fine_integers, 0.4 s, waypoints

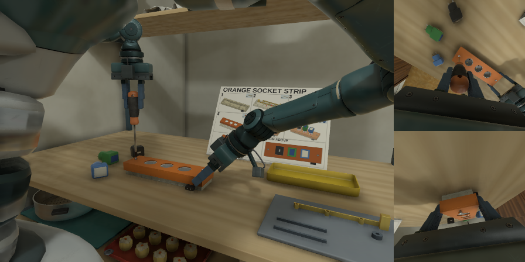R 460 -111 31, 14 66 -73, -98 21 1, 78. L 508 121 214, 2 1 -100, 16 -99 -1, 33. Base. Camera -140 -244 281, 95 25 -20, 25 -97 1
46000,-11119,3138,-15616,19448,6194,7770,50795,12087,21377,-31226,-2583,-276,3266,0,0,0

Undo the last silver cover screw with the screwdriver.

45990,-11116,3132,-15611,19451,6193,6775,50797,12087,20450,-31287,2020,-277,0,-21,-12,-1
